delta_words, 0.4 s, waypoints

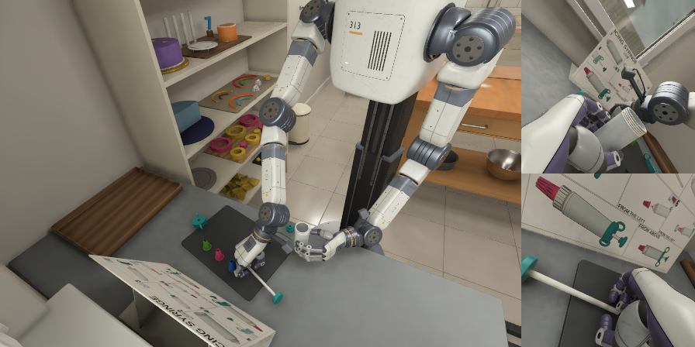R -81 784 453, 0 100 0, -86 0 -51, 10, tips 17 29 106, 18 65 107, 6 44 74, -10 40 67, -21 39 60. L 87 707 517, -93 0 37, 37 3 93, 36, tips 15 -21 124, 21 -72 125, 4 -72 125, -12 -72 121, -28 -69 110. Camera 787, -4 64 77, 100 6 0

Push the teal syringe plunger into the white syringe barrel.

R down 4 away 1 tipaway 0 close 5t501504500i500496501m501500500r500500500l500499500 L left 1 near 1 close 15t499469490i499518496m500510497r500504499l501503499
